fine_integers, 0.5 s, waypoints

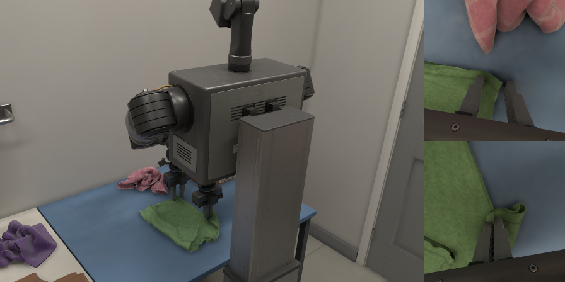R 281 -90 819, 0 -9 -100, -1 -100 9, 2. L 470 -69 815, 0 -2 -100, 8 -100 2, 30. Base. Camera -796 727 1755, 72 -55 -41, -59 -81 4
28108,-9005,81877,30564,-96,28,240,46980,-6852,81527,31183,1305,23,3041,0,0,0

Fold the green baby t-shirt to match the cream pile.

28114,-9012,81866,30564,-99,30,224,47008,-6668,81150,31184,1297,25,2745,-13,0,-1
